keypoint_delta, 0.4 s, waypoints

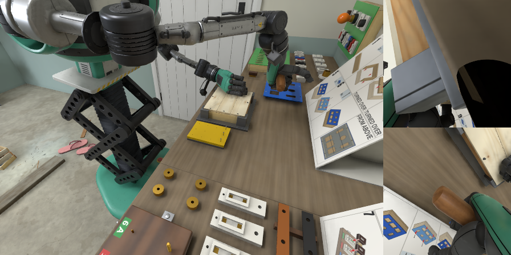R 324 254 521, 91 41 -6, -36 86 36, 14, tips 22 13 124, 21 43 64, 5 41 64, -9 36 61, -19 35 60. L 216 331 645, 98 16 -12, 11 5 99, 0, tips 17 -40 106, 20 -52 108, 6 -44 69, -10 -41 62, -21 -40 56. Base. Camera 1185, -1 62 78, 100 2 0

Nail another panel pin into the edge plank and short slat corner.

R500499499498505503501497501t500501500i500500500m500501499r499502494l502502495 L500504500502499509500498491t501511501i499488500m500500503r500500501l500500502 B500500500
